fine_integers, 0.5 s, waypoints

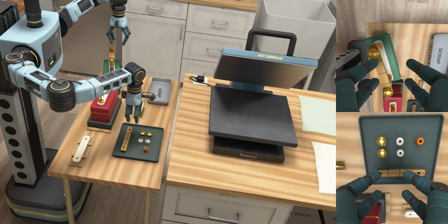R 524 -168 131, 1 0 -100, 0 -100 0, 34, tips 19 -25 131, 19 25 131, -19 25 131, -19 -25 131. L 353 269 254, 0 0 -100, 100 0 0, 44, tips 19 30 131, 19 -30 131, -19 -30 131, -19 30 131. Base. Camera 736 -1334 1090, -4 79 -61, 99 12 9
52374,-16767,13083,31373,51,192,3414,1869,-2494,13114,1857,2541,13122,-1857,2468,13099,-1857,-2487,13090,35272,26914,25402,22231,22196,-36,4370,1856,3011,13103,1857,-2980,13139,-1857,-2979,13139,-1857,3014,13137,0,0,0

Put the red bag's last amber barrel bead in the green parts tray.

41545,-2410,23018,31427,-87,13,3469,1869,-2576,13110,1857,2582,13115,-1857,2480,13094,-1857,-2477,13083,35270,26959,25398,22226,22190,-41,4380,1856,3046,13148,1857,-2969,13145,-1857,-2969,13145,-1857,3098,13147,-7,3,0
